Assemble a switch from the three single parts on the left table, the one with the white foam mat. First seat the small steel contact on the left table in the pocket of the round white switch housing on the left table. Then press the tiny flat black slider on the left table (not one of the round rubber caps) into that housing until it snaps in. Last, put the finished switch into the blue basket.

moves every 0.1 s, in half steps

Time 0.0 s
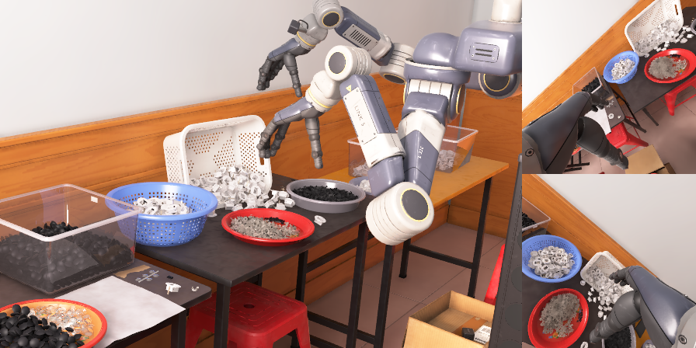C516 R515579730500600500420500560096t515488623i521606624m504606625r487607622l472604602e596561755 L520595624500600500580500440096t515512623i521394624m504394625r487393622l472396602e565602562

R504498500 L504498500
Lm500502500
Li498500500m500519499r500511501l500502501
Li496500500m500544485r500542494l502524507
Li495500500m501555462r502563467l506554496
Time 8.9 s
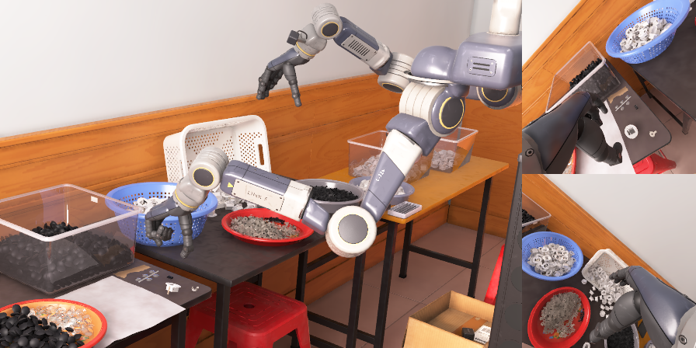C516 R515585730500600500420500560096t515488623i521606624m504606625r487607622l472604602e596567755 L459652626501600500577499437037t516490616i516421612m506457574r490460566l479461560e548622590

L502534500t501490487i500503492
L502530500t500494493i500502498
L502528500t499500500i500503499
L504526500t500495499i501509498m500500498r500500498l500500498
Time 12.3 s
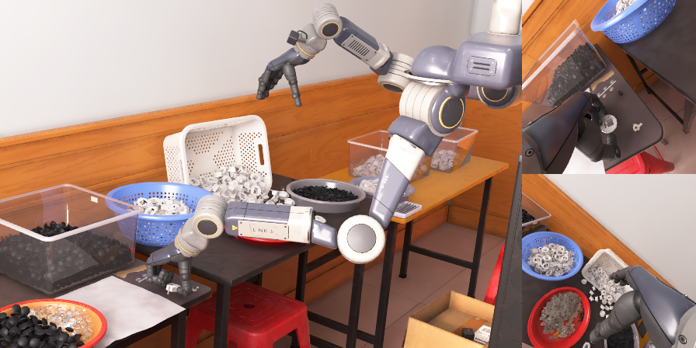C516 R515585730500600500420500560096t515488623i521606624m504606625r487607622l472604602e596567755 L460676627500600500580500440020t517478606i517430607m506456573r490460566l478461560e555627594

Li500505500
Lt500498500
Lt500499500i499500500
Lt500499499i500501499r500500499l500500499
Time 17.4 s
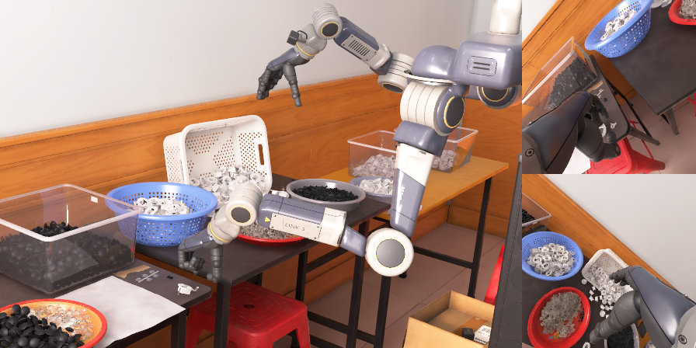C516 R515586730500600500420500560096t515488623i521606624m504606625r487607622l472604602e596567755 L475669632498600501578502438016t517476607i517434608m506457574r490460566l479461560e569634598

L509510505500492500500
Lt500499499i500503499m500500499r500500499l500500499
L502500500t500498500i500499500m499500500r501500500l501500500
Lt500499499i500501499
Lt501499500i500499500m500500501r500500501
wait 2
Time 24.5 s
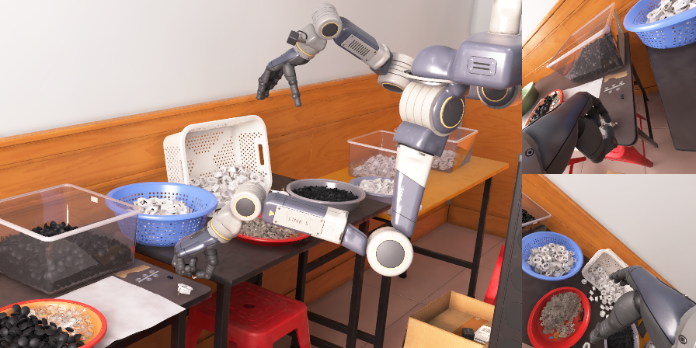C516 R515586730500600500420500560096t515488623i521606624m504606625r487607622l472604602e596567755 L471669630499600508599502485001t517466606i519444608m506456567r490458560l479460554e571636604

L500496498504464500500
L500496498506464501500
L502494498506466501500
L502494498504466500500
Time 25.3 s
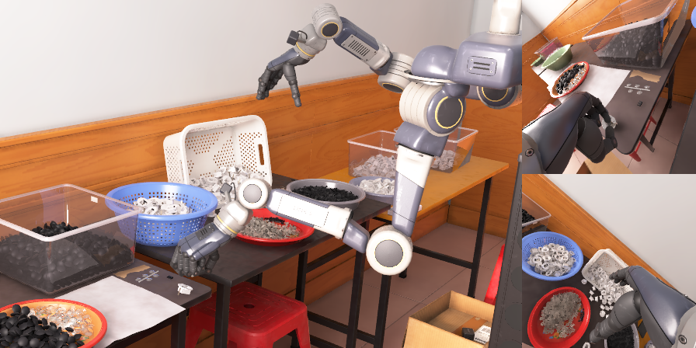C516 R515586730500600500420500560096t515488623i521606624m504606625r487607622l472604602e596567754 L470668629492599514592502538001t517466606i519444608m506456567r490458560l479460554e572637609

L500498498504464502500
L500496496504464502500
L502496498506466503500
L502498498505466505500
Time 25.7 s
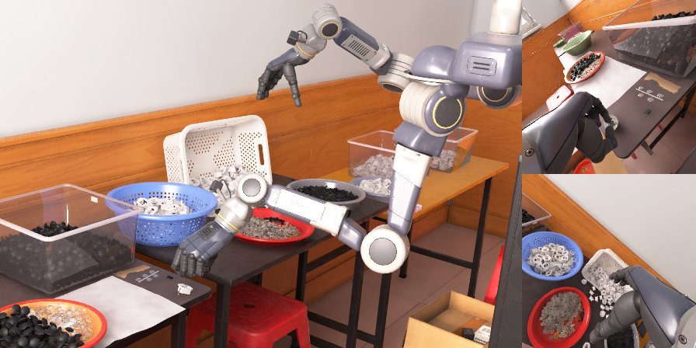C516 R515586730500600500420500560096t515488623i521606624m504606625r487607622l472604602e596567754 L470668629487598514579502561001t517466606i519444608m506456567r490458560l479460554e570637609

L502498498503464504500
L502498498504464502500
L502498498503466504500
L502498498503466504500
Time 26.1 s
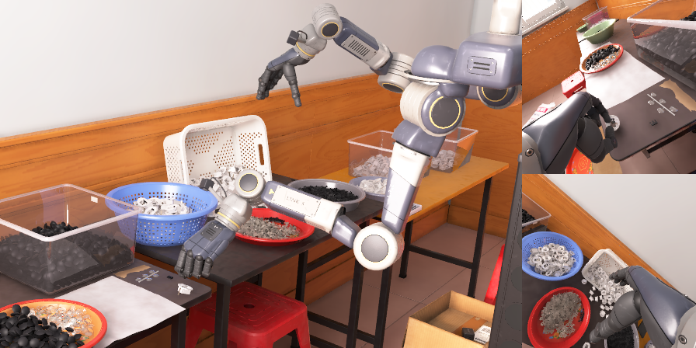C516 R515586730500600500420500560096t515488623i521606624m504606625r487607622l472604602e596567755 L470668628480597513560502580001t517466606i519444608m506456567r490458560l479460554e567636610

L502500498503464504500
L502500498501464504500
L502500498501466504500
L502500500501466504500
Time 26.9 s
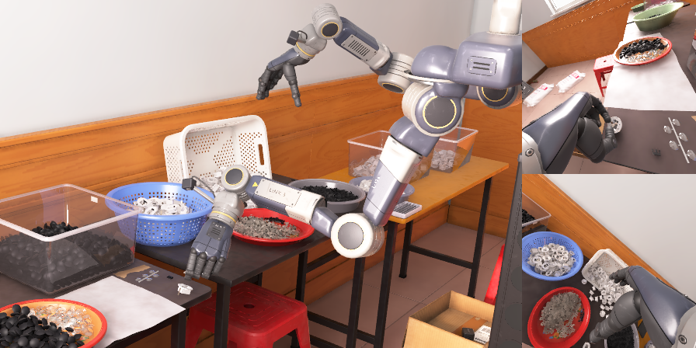C516 R515586730500600500420500560096t515488623i521606624m504606625r487607622l472604602e596567755 L469668628468595502510502599001t517466606i519444608m506456567r490458560l479460554e556632615

L500500500500466504500
L502500500499466506500
L502502500499464506500
L502502500499464506500
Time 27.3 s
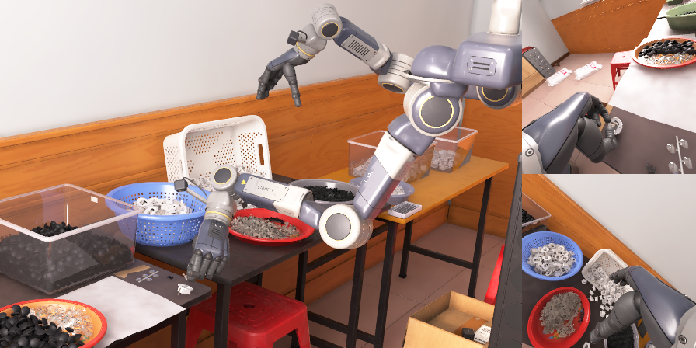C516 R515586730500600500420500560096t515488623i521606624m504606625r487607622l472604602e596567755 L469669627465593492483502599001t517466606i519444608m506456567r490458560l479460554e550629619

L502502500499466506500
L500502500499466506500
L500502500500466504500
L502502500498466504500
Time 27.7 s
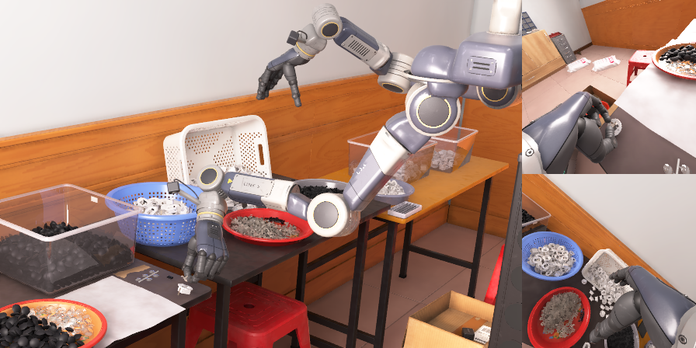C516 R515586730500600500420500560096t515488623i521606624m504606625r487607622l472604602e596567755 L469670627465592482458501591001t517466606i519444608m506456567r490458560l479460554e544625625

L500508500498476504500
L500516498500486502500
hold
L502502500500498502500
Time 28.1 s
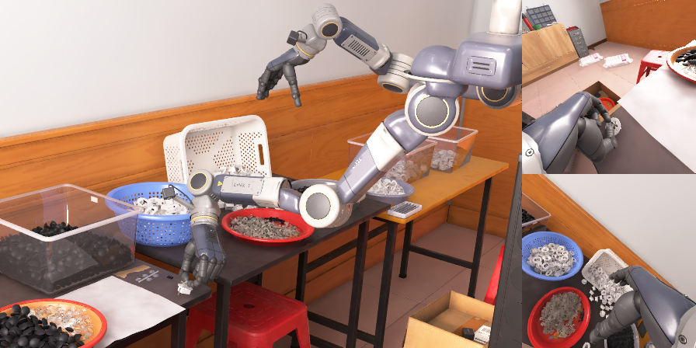C516 R515586730500600500420500560096t515488623i521606624m504606625r487607622l472604602e596567755 L469672626466591477446501584001t517466606i519444608m506456567r490458560l479460554e540622628

L502498500
hold
hold
hold
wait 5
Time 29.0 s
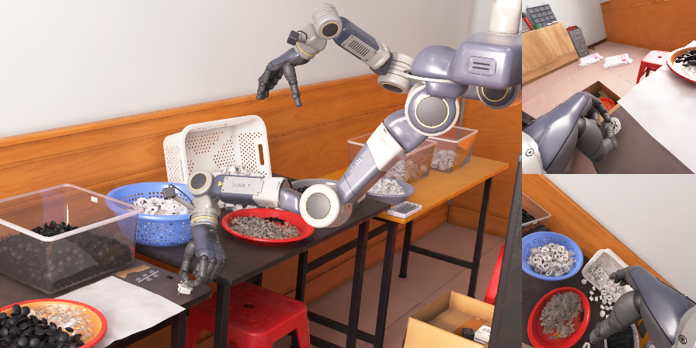C516 R515586730500600500420500560096t515488623i521606624m504606625r487607622l472604602e596567755 L469672626465591476446501584001t517466606i519444608m506456567r490458560l479460554e540622628

L507494505502500496500
L511492511505500493500
L510492513507500489500
L510494513510500483500
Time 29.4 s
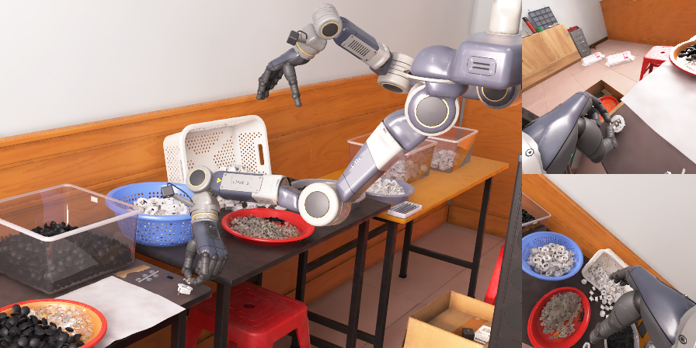C516 R515586730500600500420500560096t515488623i521606624m504606625r487607622l472604602e596567755 L471672629472594480446501584001t517466606i519444608m506456567r490458560l479460554e540621629

L512496514513500479500
L512498514513500479500
L510502513513500477500
L510504513513500477500
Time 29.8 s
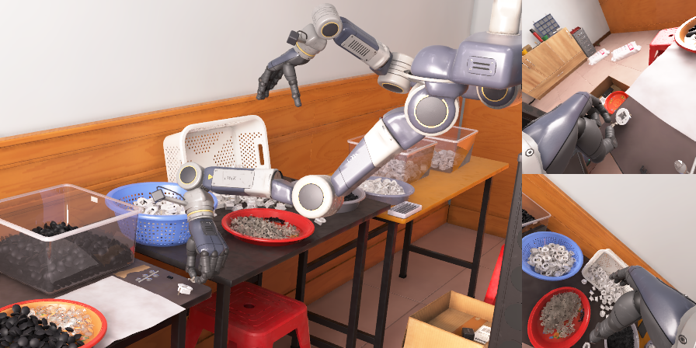C516 R515586730500600500420500560096t515488623i521606624m504606625r487607622l472604602e596567755 L473672632488599490446502584001t517466606i519444608m506456567r490458560l479460554e536618631

L509508511515500478500
L507512509515500478500
L505512505508500485500
L506510503503500494500
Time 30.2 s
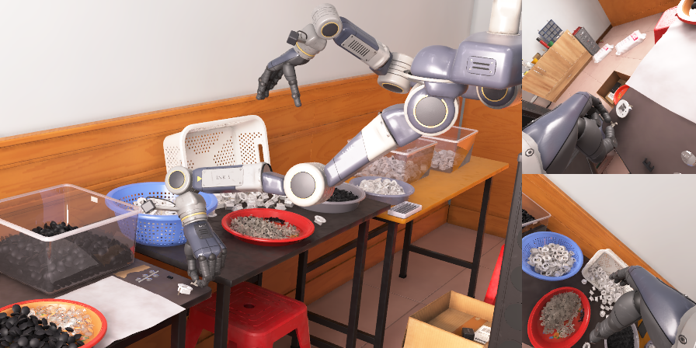C516 R515586730500600500420500560096t515488623i521606624m504606625r487607622l472604602e596567755 L475675634502600497447503584001t517466606i519444608m506456567r490458560l479460554e531612633

L504506500
hold
hold
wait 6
L504500499
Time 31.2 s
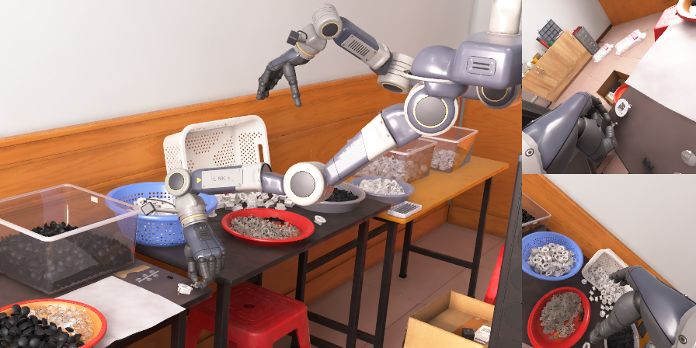C516 R515586730500600500420500560096t515488623i521606624m504606625r487607622l472604602e596567755 L475676634502600498447503584001t517466606i519444608m506456567r490458560l479460554e531612633

L504502499
L502502500
L502500500t501499500i500503499
Li500501500
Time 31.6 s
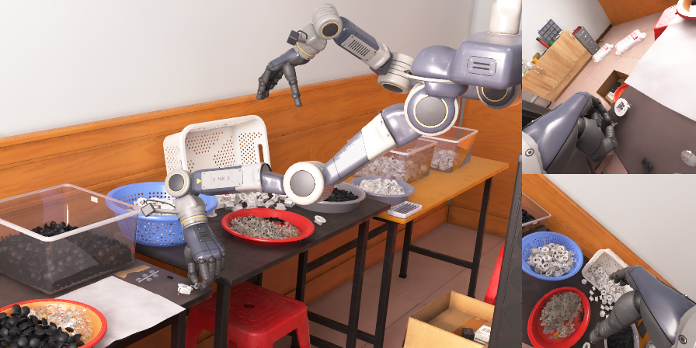C516 R515586730500600500420500560096t515488623i521606624m504606625r487607622l472604602e596567755 L475677634502600498447503584001t517466606i519444608m506456567r490458560l479460554e531611633

Lt500501500i500499500
Lt500502500i500496500
Lt499508500i499489500m500501503r500500502l500500502
Lt500506500m500502504l500501504
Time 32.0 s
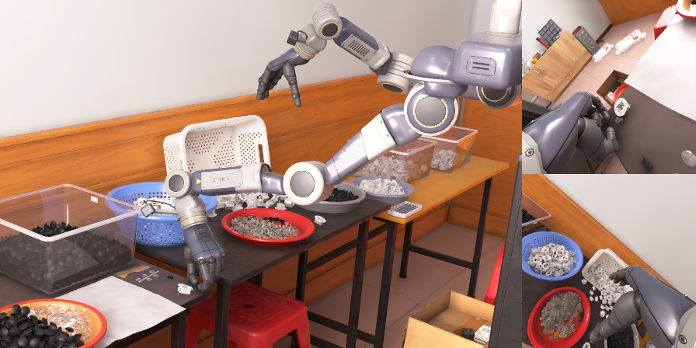C516 R515586730500600500420500560096t515488623i521606624m504606625r487607622l472604602e596567755 L475677634502600498447503584009t517470606i518437608m506456569r490458561l479460556e531612633

Li499494500m500500505r500500503l500501504
hold
Lm500499502r500500502
hold
Lm500500501r500501501
Lr500501501l500500501
hold
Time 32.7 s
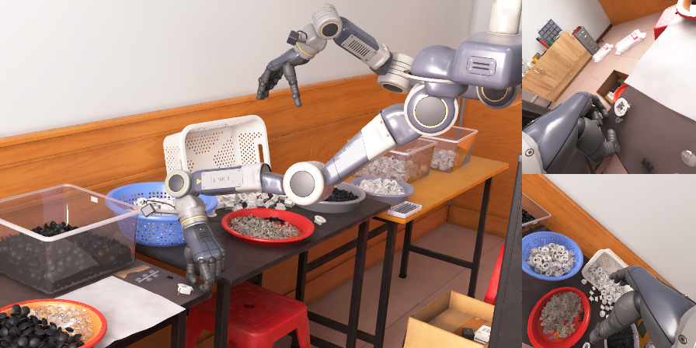C516 R515586730500600500420500560096t515488623i521606624m504606625r487607622l472604602e596567755 L475677634502600498447503584012t518472606i518434608m506456574r490460566l478461560e531612633

Lr500501501
hold
Lr500500501
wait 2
L502486498t499503500i499497499
L502474498500500502500t499510502i499491500
L500470496495500509500
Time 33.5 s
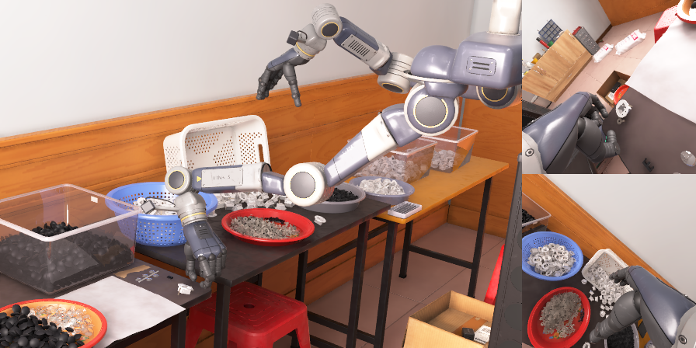C516 R515586730500600500420500560096t515488623i521606624m504606625r487607622l472604602e596567755 L474674634501600498447502584018t517476607i517430608m506456574r490460566l478461560e531612633

L501470492490500519500t499506500
L498474488487500525500
L494484485485498526500
L490494483485498526500e514516486
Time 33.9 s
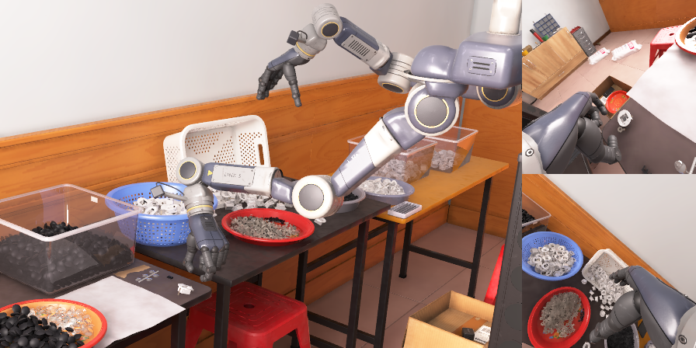C516 R515586730500600500420500560096t515488623i521606624m504606625r487607622l472604602e596567755 L473669631485598489446501584026t516482607i517425608m506456574r490460566l478461560e536618630

L488504482487500527500e512514485
L488514482492500517500
L488520484495500507500
L490522487
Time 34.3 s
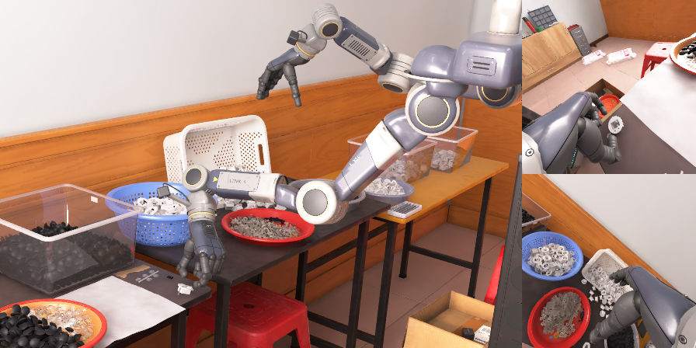C516 R515586730500600500420500560096t515488623i521606624m504606625r487607622l472604602e596567755 L469672627472594482445500584026t516482607i517425608m506456574r490460566l478461560e538620628

L491522491
L495518493
L497512496
L500506498
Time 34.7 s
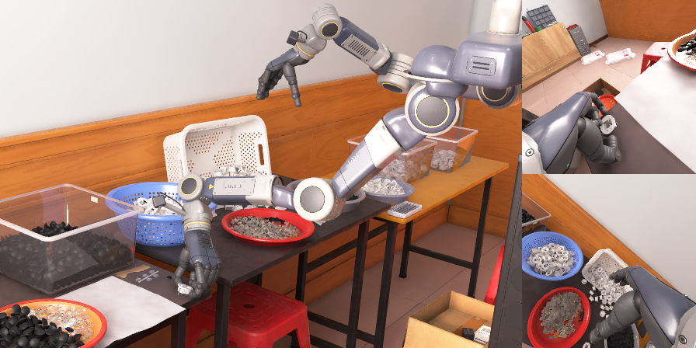C516 R515586730500600500420500560096t515488623i521606624m504606625r487607622l472604602e596567755 L467676626472594481445500584026t516482607i517425608m506456574r490460566l478461560e537619628

hold
hold
Lt501496500i500504500
Lt501495500i500505500
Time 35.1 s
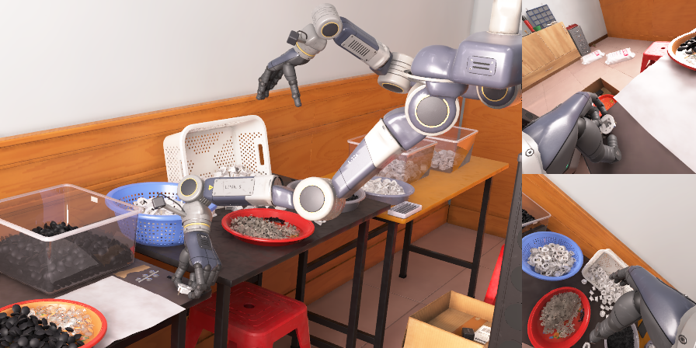C516 R515586730500600500420500560096t515488623i521606624m504606625r487607622l472604602e596567755 L467677626472594481446500584023t516480607i517427608m506456574r490460566l478461560e537619628

Li501505500
Li500505500
Li501505500
Lt500498500i500505500
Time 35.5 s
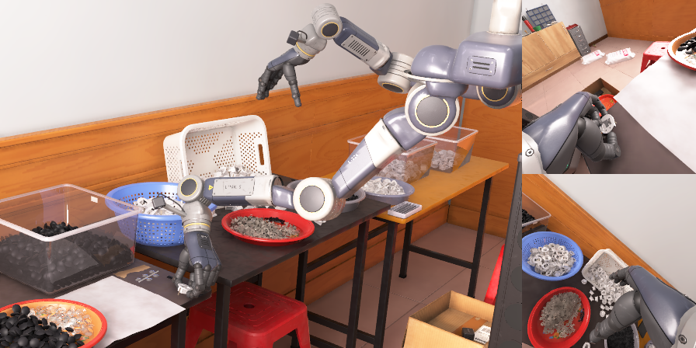C516 R515586730500600500420500560096t515488623i521606624m504606625r487607622l472604602e596567755 L467677626472594481445500584017t517477607i517433608m506456574r490460566l478461560e537619628

Lt500497500i500505500
Lt500496500i500505500
Lt501496500i501505500
Lt501496500i501505500
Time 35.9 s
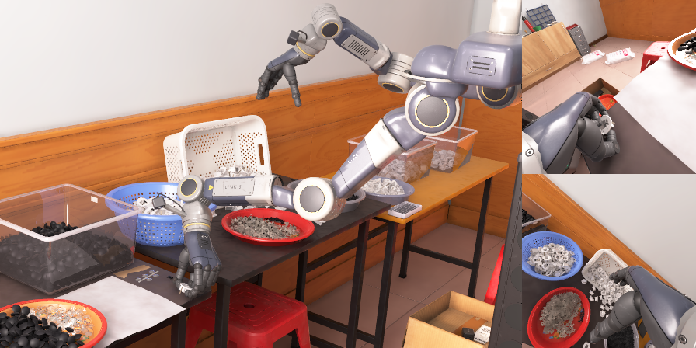C516 R515586730500600500420500560096t515488623i521606624m504606625r487607622l472604602e596567755 L467677626472594481446500584009t517472607i518439608m507456574r490460566l478461560e537619628

Lt501496500i501505500
Lt500496500i500505500
Lt500500499i500501499
Lt500498498i501503497m500500498r500500498l501500498
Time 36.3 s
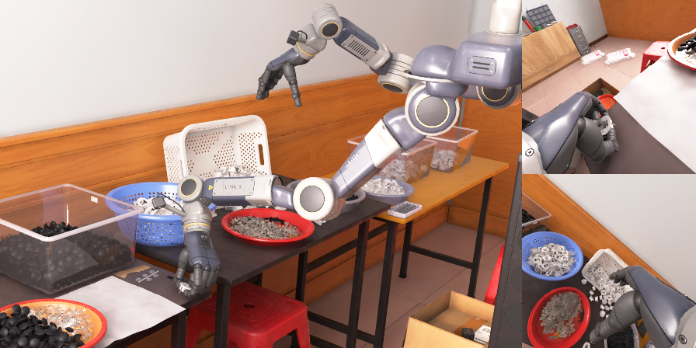C516 R515586730500600500420500560096t515488623i521606624m504606625r487607622l472604602e596567755 L467677626472594481445500584007t518471607i518442608m507456574r490460566l478461560e537619628

Lt500496497i501504496m500500497r500500497
Li500504498m500500497r500500497l501500497
Lt500496498i500505498m500500497r500500497
Lt500497499m500500497r500500497l501500497
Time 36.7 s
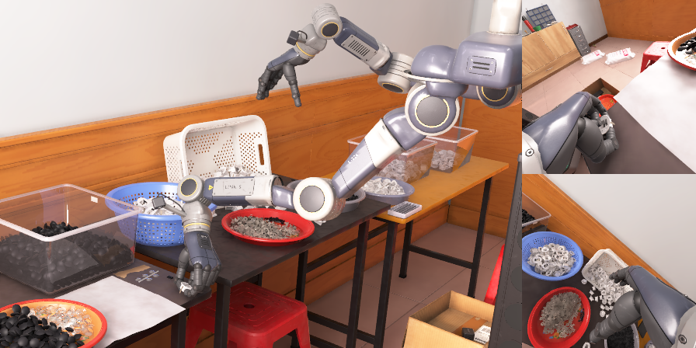C516 R515586730500600500420500560096t515488623i521606624m504606625r487607622l472604602e596567755 L467677626472594481445500584004t518468606i518441608m507456570r490460562l479461557e537619628

Lt500498499i501506498m500500497r500500497
Lm500500497r500500497l500500498
Lm500500497r500499497l500500498
hold
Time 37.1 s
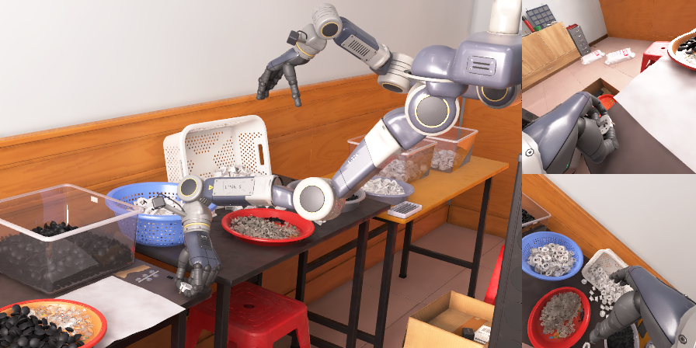C516 R515586730500600500420500560096t515488623i521606624m504606625r487607622l472604602e596567755 L467677626472594481445500584004t518468606i518441609m507456566r490460559l479461554e537619628

L494496501i501506497m500500497r500499498l500499498
L486494502500502500500
L481496504
L479498505m500499499r499499499l500499499
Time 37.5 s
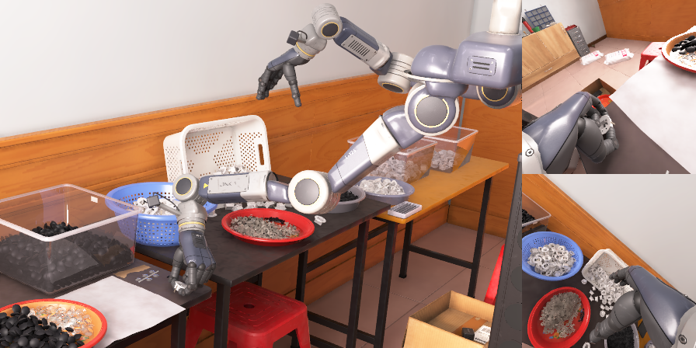C516 R515586730500600500420500560096t515488623i521606624m504606625r487607622l472604602e596567755 L463677626472594482446501584004t518468606i518441609m507456564r490459557l479460552e534616630

L479496505500502502500
L485496504
L494498501r500499499l500499499
Lt499499499i501505497
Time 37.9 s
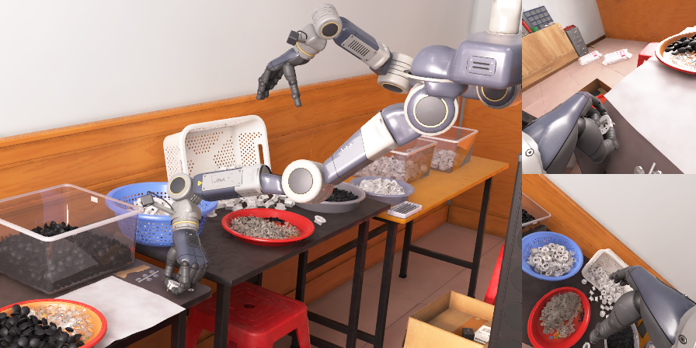C516 R515586730500600500420500560096t515488623i521606624m504606625r487607622l472604602e596567755 L460677627471594482447500585005t518468606i518441609m507455563r490458556l478459551e530611633

Lt500500499i500502499l501500500
Lt500501500i500499500r500501501l500501501
Lt500502500i500498500
Lt500503500i500497500
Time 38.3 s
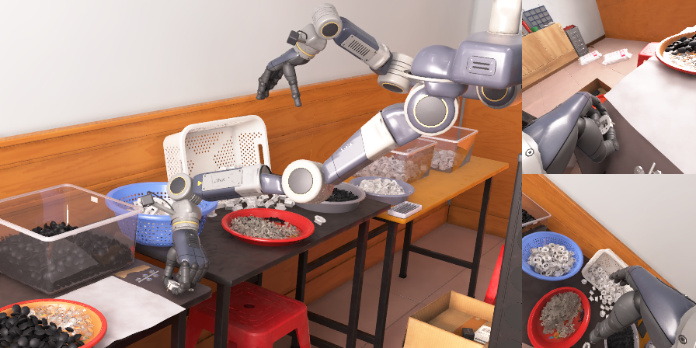C516 R515586730500600500420500560096t515488623i521606624m504606625r487607622l472604602e596567755 L460677627471594482447500585007t518469607i518440609m507455563r490459557l478459552e530611633

Lt500505501i500496500
Lt499511501i498487499m500501505r500501502l501500501
Lt498510501i498487499m500500506r500501506l501503503
Lm500500506l501502505
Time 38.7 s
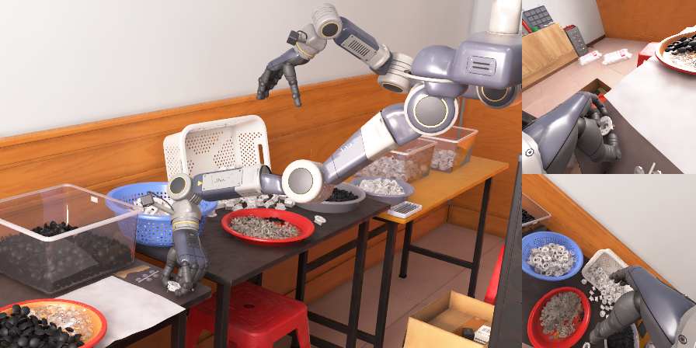C516 R515586730500600500420500560096t515488623i521606624m504606625r487607622l472604602e596567755 L460677627471594482447500585025t517481608i516427608m507456568r490460561l478461554e530611633

Lt499502499m500500506l500500504
Lr500500502l500500502
Lm500501503r500500502l501500502
Lr500500502l501500502
Lm500500501r500500502
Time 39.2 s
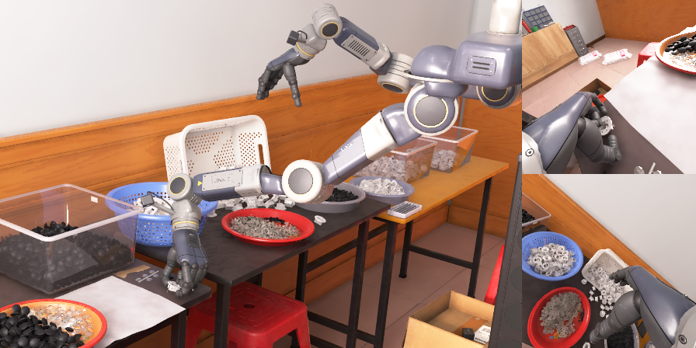C516 R515586730500600500420500560096t515488623i521606624m504606625r487607622l472604602e596567755 L460677627471594482447500585026t516482607i516425608m507456574r490460565l479461559e530611633

Ll500500501
Lr500500501l500500501
L504490500
L504482499
L504474499
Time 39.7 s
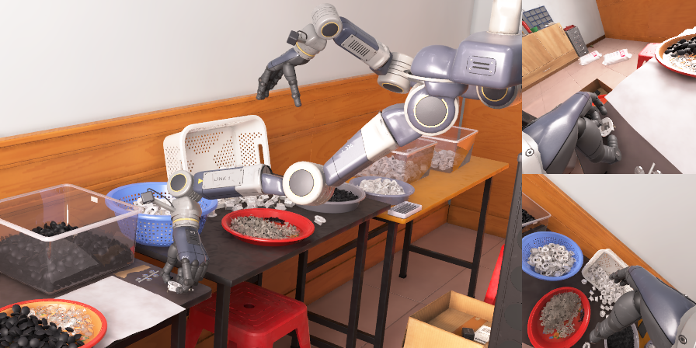C516 R515586730500600500420500560096t515488623i521606624m504606625r487607622l472604602e596567755 L460674627471594482447500585026t516482607i516425608m507456574r490460566l479461560e531612632

L504470500502502498500
L506472503505512493500
L508478503506522485500t501496500i501504500
L511484507506526483500t501495500i501505500
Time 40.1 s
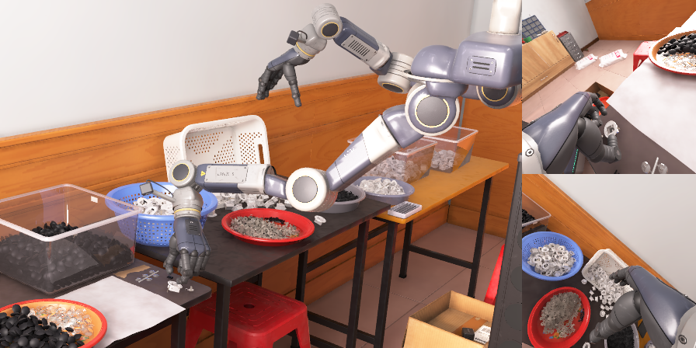C516 R515586730500600500420500560096t515488623i521606624m504606625r487607622l472604602e596567755 L461669628477597488457501590023t517480607i517427608m507456574r490460566l479461560e532614629

L514486514506528483500i501505500
L516492516506528481500i500505500
L518496516504526480500t500499500i500505500
L518500516502526480500t500498500i500503500
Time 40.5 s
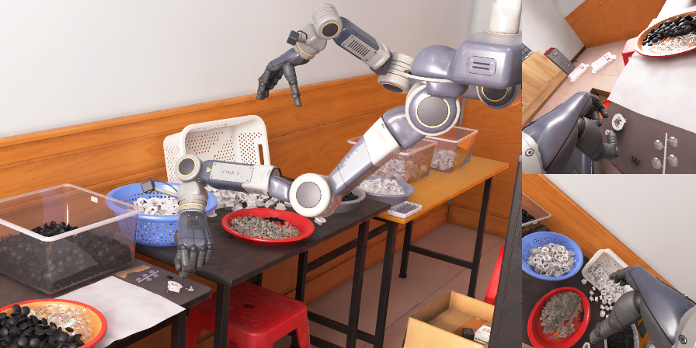C516 R515586730500600500420500560096t515488623i521606624m504606625r487607622l472604602e596567755 L465668632490599496477502597017t517476607i517433608m507456574r490460566l479461560e534617628

L516506516502526480500t500497500
L512512514502522484500
L509516509501516490500t500499499i501503499m500500499r500500499l500500499
L506510503501510494500t500498500i500501500m499500500r500500501l501500500
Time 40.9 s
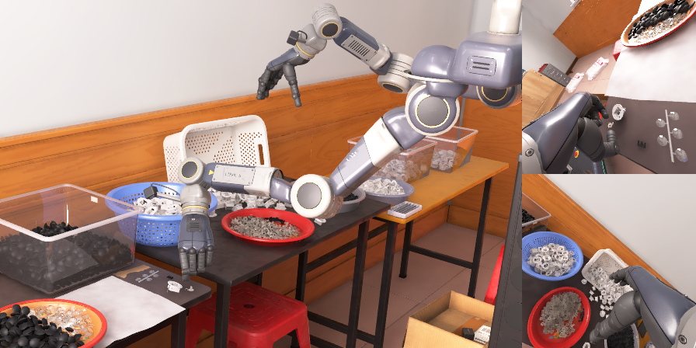C516 R515586730500600500420500560096t515488623i521606624m504606625r487607622l472604602e596567755 L467671634499600498491502600013t517474606i518434607m507456574r490460566l479461559e535617628

L504502500t500499499i500502499r500500499
Lt500499500i499499500m500500501r500500501l500500501
hold
Li500499501
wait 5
L504500499
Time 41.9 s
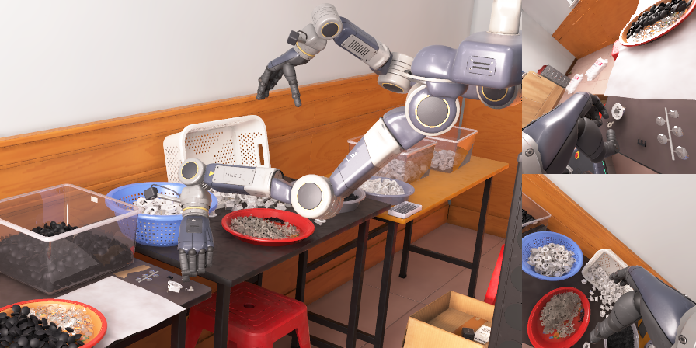C516 R515586730500600500420500560096t515488623i521606624m504606625r487607622l472604602e596567755 L467672634500600498493502600012t517472606i518434608m506456574r490460567l479461560e535618628

L506504497
L507506495
L507506495
L507506495500498500500
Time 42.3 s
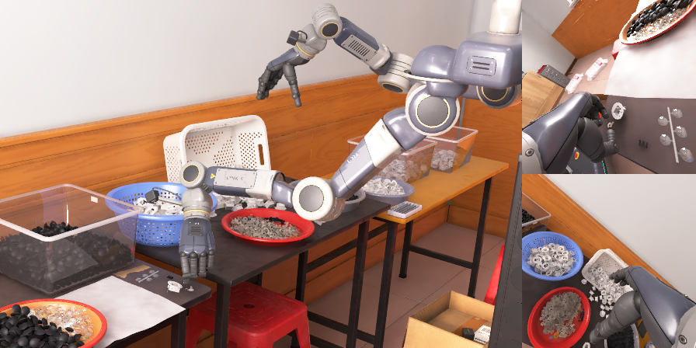C516 R515586730500600500420500560096t515488623i521606624m504606625r487607622l472604602e596567755 L468673633500600498492502600012t517472606i518434608m506456574r490460567l479461560e536618627

L509506495
L509506495
L507506495
L506506497
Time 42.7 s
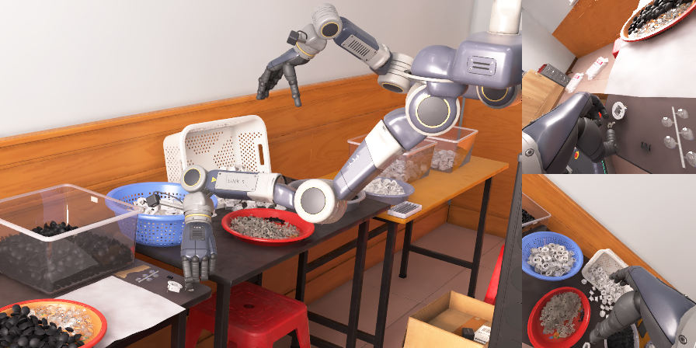C516 R515586730500600500420500560096t515488623i521606624m504606625r487607622l472604602e596567755 L469675632501600498492502600012t517472606i518434608m506456574r490460567l479461560e537619627

L506506497
L506506497
L509506495
hold
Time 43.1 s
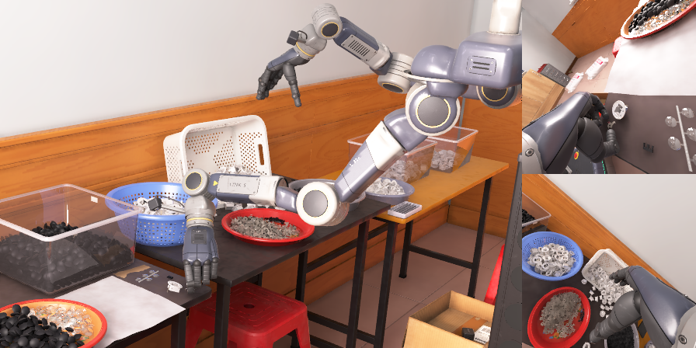C516 R515586730500600500420500560096t515488623i521606624m504606625r487607622l472604602e596567755 L470677631501600498492502600012t517472606i518434608m506456574r490460567l479461560e538621626

L504502499
L504500499
L504502499
L504500499
